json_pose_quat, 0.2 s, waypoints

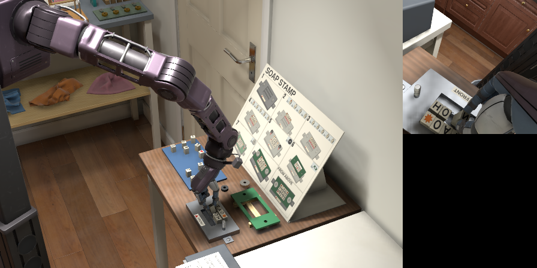R 271 -474 48, 10 -23 -97, -89 41 -19, 3, tips 12 28 104, 13 49 105, 5 38 53, -8 35 48, -18 34 44. Base. Camera -658 -1270 1140, 61 54 -57, 65 -76 -3
{"arm": {"position": [0.271, -0.474, 0.048], "rotation": [0.021, 0.529, -0.839, 0.126], "gripper": 0.003, "thumb": [0.012, 0.028, 0.104], "index": [0.013, 0.049, 0.105], "middle": [0.005, 0.038, 0.053], "ring": [-0.008, 0.035, 0.048], "little": [-0.018, 0.034, 0.044]}, "base": [0.000, 0.000, 0.000]}

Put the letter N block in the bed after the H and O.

{"arm": {"position": [0.271, -0.475, 0.049], "gripper": 0.000, "thumb": [0.014, 0.039, 0.101], "index": [0.015, 0.038, 0.101]}}
